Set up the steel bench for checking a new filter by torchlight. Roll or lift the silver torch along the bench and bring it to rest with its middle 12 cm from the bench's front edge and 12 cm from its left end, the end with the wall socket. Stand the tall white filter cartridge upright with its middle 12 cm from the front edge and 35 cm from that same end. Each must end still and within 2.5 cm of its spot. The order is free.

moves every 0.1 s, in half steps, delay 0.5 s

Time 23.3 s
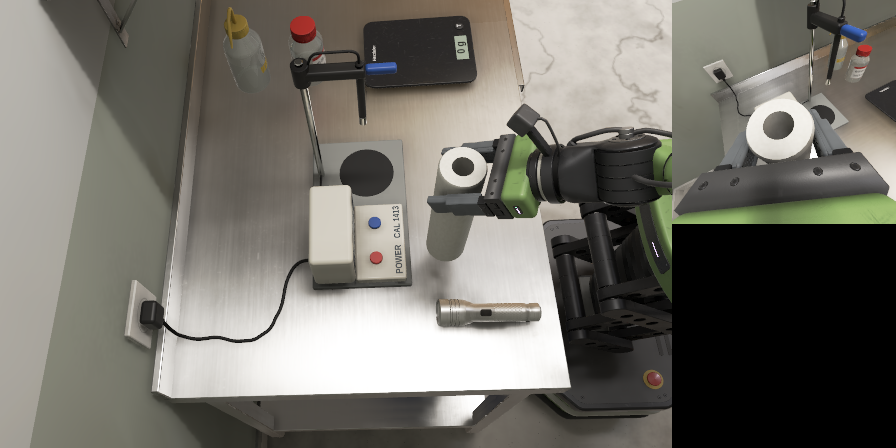C565 R522678349419551528533500594065e620648297

R521548545500510500500
R512552521
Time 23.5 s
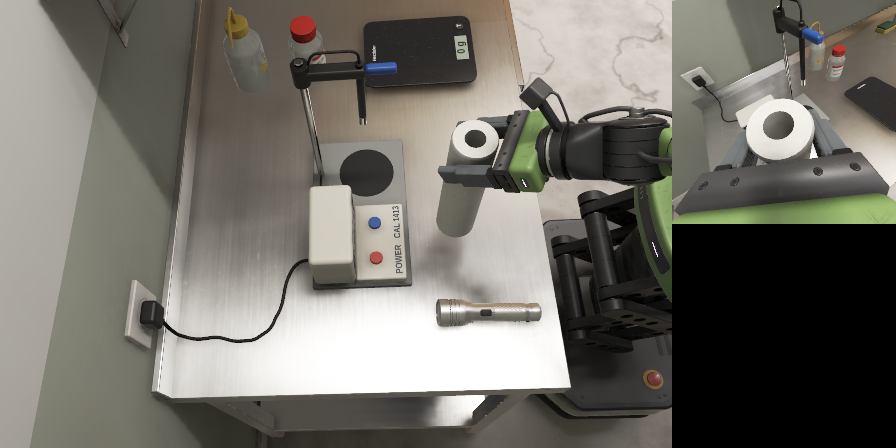C565 R527678360422551536542500591065e619646298

R506544506
R504532501
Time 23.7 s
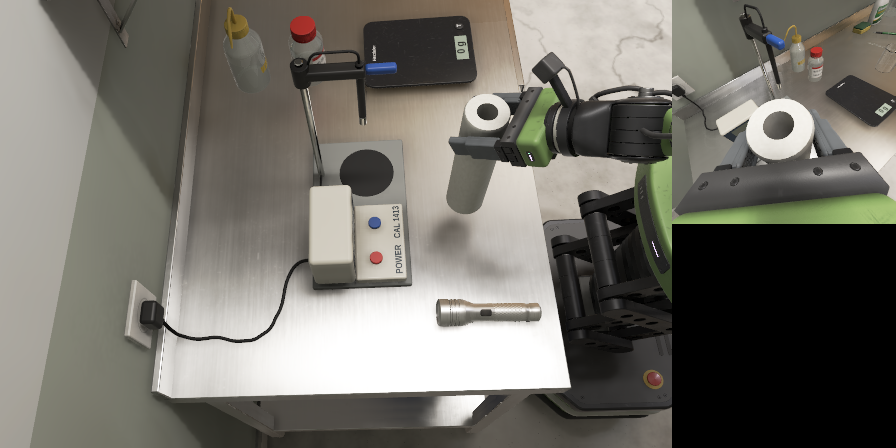C565 R533679371426551543550500587065e617645300

R501520503
R501510503
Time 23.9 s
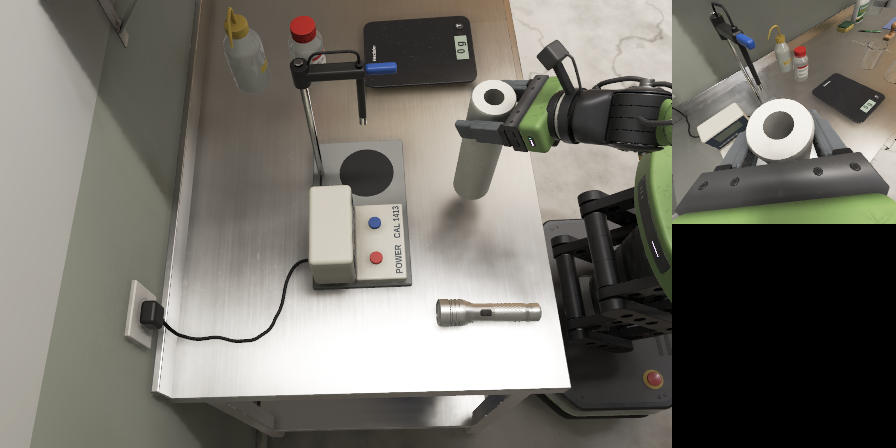C565 R535684378428552547555500584065e613646301

hold
R504500501
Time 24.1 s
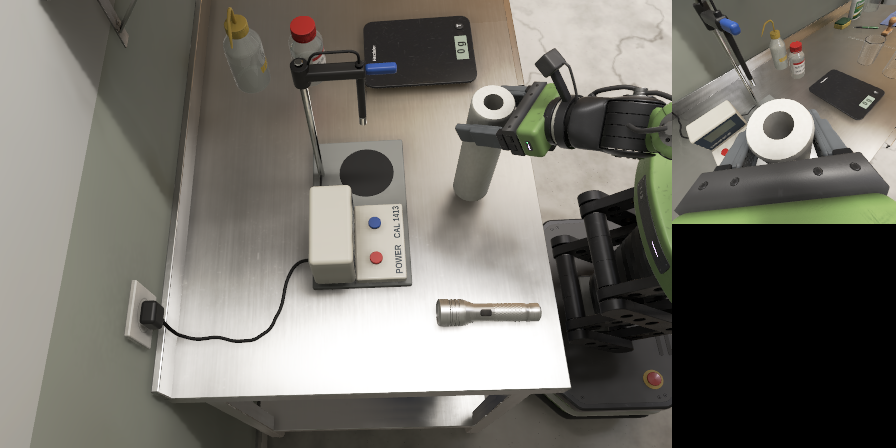C565 R536689379429551548556500583065e611649300

hold
R501498503500500500500
